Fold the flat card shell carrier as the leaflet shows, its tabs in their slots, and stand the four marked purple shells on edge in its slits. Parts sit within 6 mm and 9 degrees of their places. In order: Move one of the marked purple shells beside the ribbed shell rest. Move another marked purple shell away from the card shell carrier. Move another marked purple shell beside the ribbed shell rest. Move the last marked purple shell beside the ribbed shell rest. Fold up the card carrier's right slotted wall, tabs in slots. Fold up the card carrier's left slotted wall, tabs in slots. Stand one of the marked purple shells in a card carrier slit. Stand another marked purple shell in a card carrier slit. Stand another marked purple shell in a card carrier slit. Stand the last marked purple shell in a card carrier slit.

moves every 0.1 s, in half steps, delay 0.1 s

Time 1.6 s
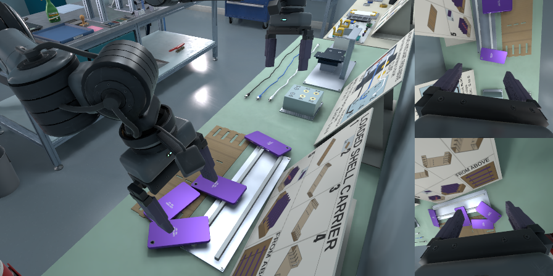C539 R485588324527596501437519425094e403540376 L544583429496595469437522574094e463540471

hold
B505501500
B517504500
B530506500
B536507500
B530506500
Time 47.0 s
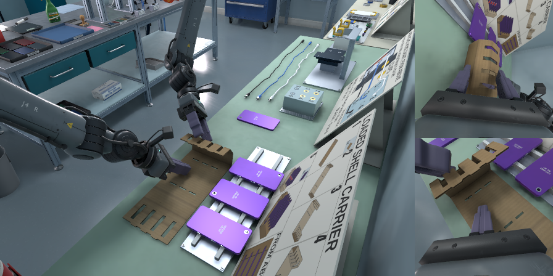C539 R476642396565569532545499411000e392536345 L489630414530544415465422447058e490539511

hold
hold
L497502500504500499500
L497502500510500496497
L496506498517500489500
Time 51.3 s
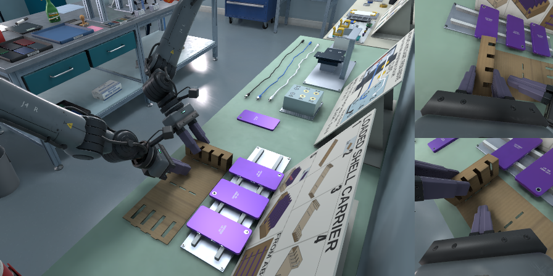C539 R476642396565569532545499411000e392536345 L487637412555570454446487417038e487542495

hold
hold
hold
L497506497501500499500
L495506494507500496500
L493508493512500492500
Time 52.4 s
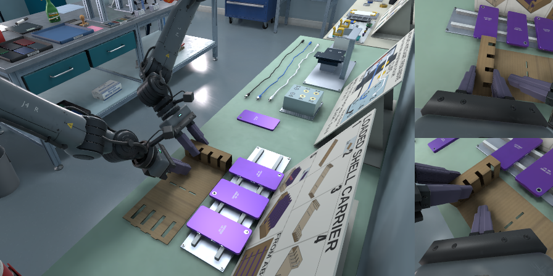C539 R476642396565569532545499411000e392536345 L486637411561570463445504416038e484543489

L496506498500500500500
hold
hold
L499504501493500504500
L501504504488500508500
L501504504
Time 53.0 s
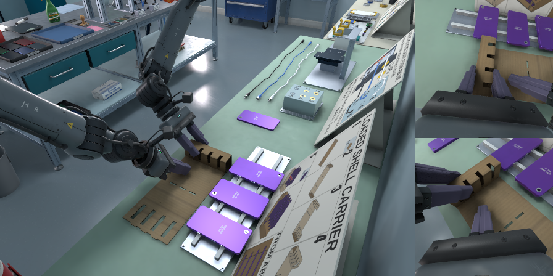C539 R476642396565569532545499411000e392536345 L486637411561570463445503416038e484543489

L500504503497500503514
hold
hold
hold
hold
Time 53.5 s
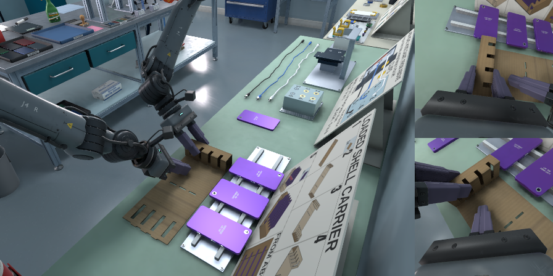C539 R476642396565569532545499411000e392536345 L487637411559570460445498416043e485543491

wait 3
L497504500
hold
hold
L499504501488500508496
L499506501477500513500
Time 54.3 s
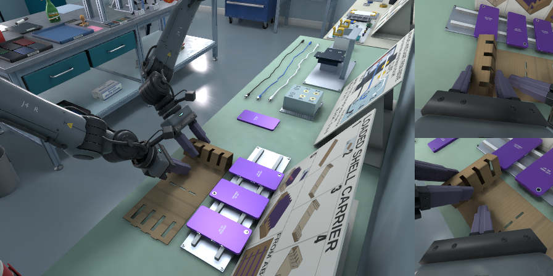C539 R476642396565569532545499411000e392536345 L486637411558571459445497416052e485543491

L500512503477500513500
L497516500483500511490
L493520495487502509500
L493524495491502505497
L495526494
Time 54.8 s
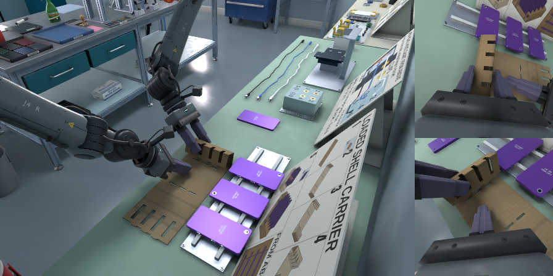C539 R477642397565569532545499411000e392535346 L488637413552569450447481418042e487542497

L492528491497502503493
L489526488497502503500
L487524483496502501500
hold
hold
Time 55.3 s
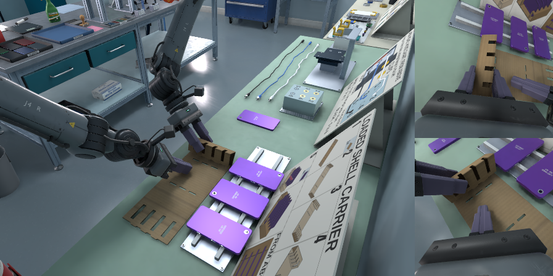C539 R477642397565569532545499411000e392536346 L489638415553569452447484417039e487542498

L481520477493502504507
hold
hold
hold
hold
